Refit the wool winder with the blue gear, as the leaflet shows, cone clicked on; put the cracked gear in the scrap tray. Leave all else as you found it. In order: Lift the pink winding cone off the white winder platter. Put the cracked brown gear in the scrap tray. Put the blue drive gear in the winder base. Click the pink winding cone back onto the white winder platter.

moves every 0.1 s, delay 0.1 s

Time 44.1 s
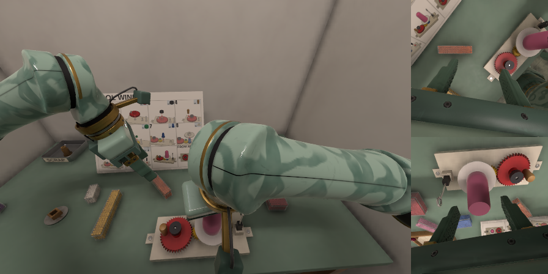C535 R505574290492595530403500475070e580539279 L467568314528594517553500415070e384542296 E520535

R507475467e506465494
R506482473498500500500e504473494
R504487481e503481495
R502493490e501490497
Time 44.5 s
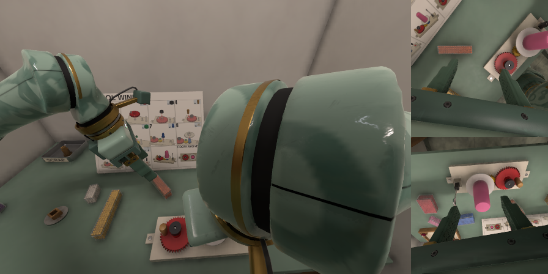C535 R508565278492596528403500476070e582527277 L467568314528594517553500415070e384542296 E520535

R501498496e500497499
Re499500500
hold
hold
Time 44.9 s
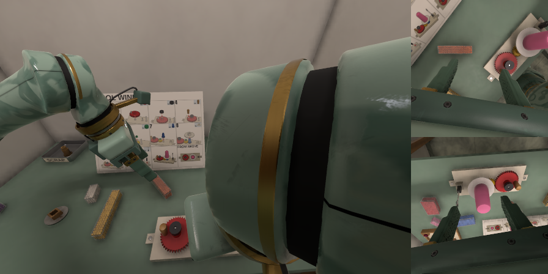C535 R509564277493596528403500476070e582526276 L467568314528594517553500415070e384542296 E520535

hold
hold
hold
hold
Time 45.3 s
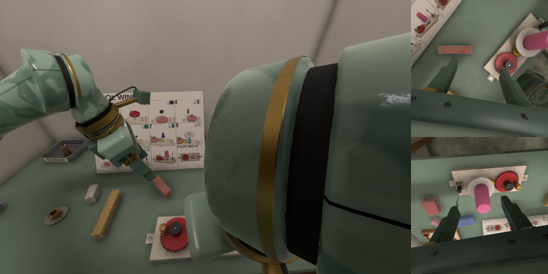C535 R509564277493596528403500476070e582526276 L467568314528594517553500415070e384542296 E520535

hold
hold
hold
